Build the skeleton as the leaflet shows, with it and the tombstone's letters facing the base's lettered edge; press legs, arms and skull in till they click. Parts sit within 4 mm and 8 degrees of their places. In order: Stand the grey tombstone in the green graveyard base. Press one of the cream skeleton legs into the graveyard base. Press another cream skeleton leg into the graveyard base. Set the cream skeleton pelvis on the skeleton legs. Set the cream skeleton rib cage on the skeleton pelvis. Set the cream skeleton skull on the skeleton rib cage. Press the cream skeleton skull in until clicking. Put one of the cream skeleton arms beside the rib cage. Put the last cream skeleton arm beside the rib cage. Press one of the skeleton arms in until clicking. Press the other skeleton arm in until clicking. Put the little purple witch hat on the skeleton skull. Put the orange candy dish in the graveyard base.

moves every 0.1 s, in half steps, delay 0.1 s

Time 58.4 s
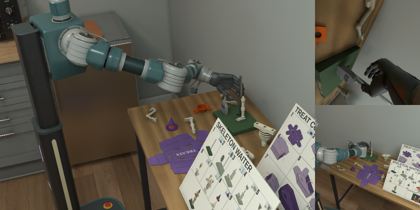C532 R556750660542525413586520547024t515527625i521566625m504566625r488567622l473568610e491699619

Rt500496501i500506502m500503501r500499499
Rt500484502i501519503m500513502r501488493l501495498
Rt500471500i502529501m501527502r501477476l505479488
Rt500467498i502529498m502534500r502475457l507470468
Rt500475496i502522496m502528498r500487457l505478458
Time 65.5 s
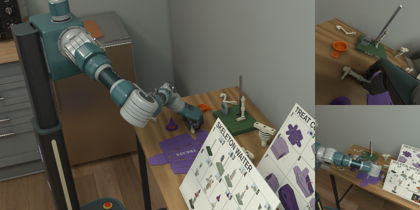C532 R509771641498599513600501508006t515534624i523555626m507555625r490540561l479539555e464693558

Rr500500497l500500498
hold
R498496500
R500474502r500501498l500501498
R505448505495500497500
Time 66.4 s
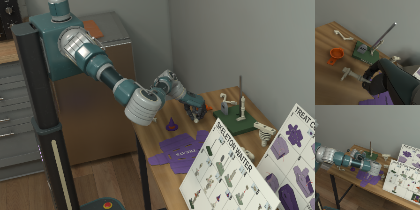C532 R515757644506600496599495510006t514534624i523554626m507555625r490541556l478541551e469695563

R534458524464498485500r500502500l500501500
R534458524466498485500
R536458523466496485500
R540462525464496485500
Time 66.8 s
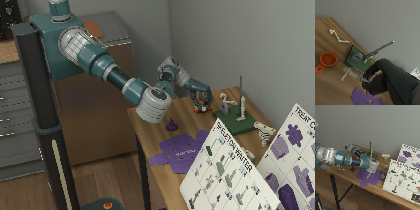C532 R523748648517594470598487515006t514534624i523554626m507555625r490543556l478542551e477700576

R551464533464498487500e541504573
R565468543466498489500e542500583
R578474550466498489500e539498589
R584484553466498491500e536496594
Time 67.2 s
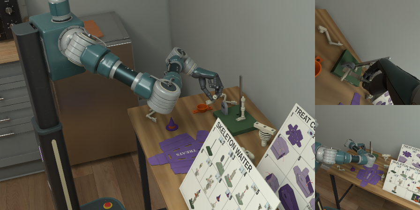C532 R538742656525581448596484521006t514534624i523554626m507555625r490543556l478542551e485701594

R579490547467498493500
R566494537465496493500
R545498520463496495500
R527502506463496495500
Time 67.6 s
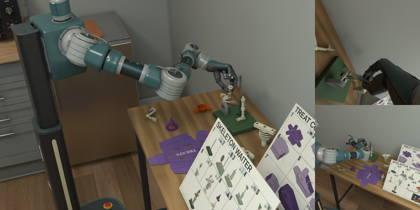C532 R553740663529564429595486527006t514534624i523554626m507555625r490543556l478542551e490699611

R514506498463496497500
R509508495463494497500
R509506495463494497500
R509506495463496497500
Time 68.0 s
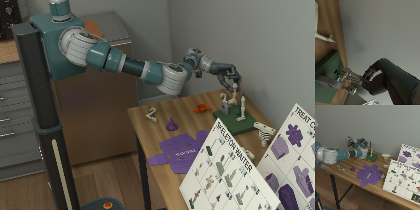C532 R556740661533541415594492533006t514534624i523554626m507555625r490543556l478542551e491699618

R509506495465496497500
R509508495465496497500e500498528
R505516495471498498500
R503522495480498499500
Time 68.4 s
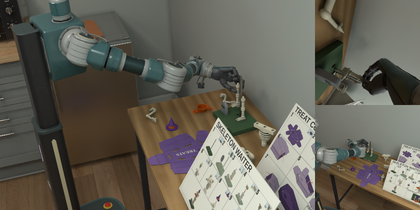C532 R559741660536518408593499536006t514534624i523554626m507555625r490543556l478542551e490700624

R500524498488498500500
R498522498
R496518501
R498512500
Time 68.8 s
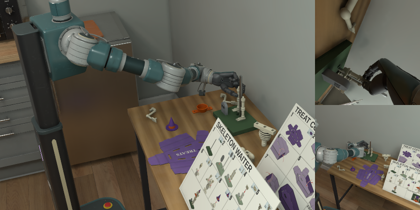C532 R559746659536513408593501537006t514534624i523554626m507555625r490543556l478542551e489702626

hold
hold
R496498501
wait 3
R496500503502502500500
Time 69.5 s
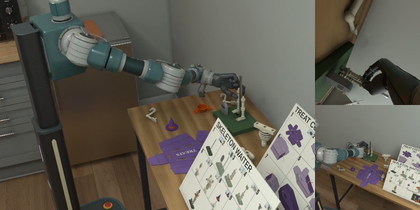C532 R559747660536514408593501537006t514534624i523554626m507555625r490543556l478542551e489703626

R494502503506502501500
R494506503506502501500
R496506501504500499500
R496508501
